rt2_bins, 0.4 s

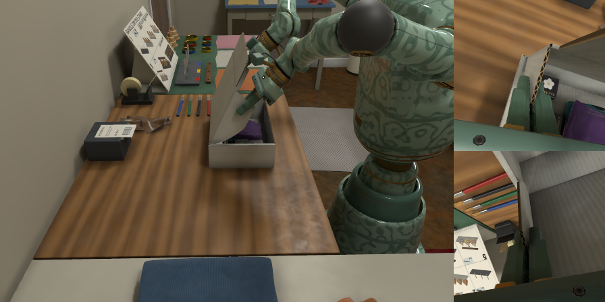R 545 -139 199, 70 -4 -71, 10 99 5, 3. L 545 138 194, 69 4 -72, 10 -99 4, 3. Base. Camera 581 996 648, 0 -82 -57, -100 0 0

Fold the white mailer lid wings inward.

0 114 129 115 128 95 130 245 114 128 114 130 94 126 245 128 128 128
